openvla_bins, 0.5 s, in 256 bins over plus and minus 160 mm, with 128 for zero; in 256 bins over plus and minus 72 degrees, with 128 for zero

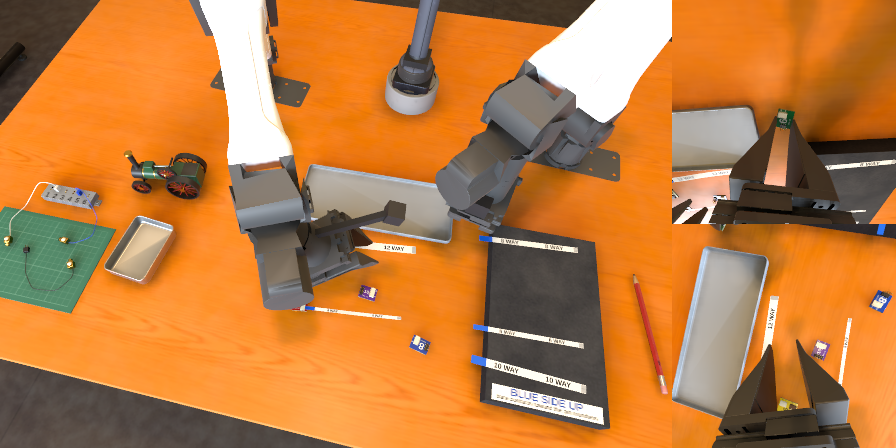R 50 42 637, 49 31 81, 22 86 -46, 31. L 239 -45 706, 2 47 88, 89 40 -24, 19. Camera 620, -1 -49 -87

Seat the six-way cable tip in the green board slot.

128 128 128 128 128 128 106 100 162 84 128 150 172 50
